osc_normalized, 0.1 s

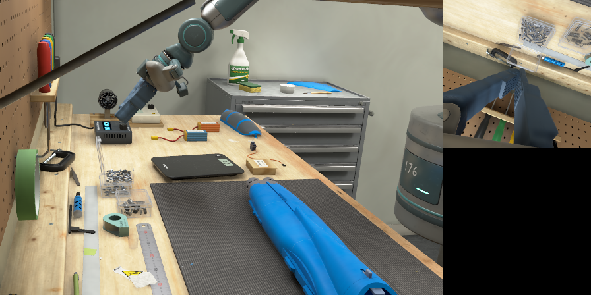R 810 -224 182, 61 -17 -77, 9 98 -15, 0. Camera 908 958 461, -26 -92 -28, -96 25 7

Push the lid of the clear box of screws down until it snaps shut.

[0.082, -0.003, -0.016, 0.006, -0.010, -0.005, 0.99]
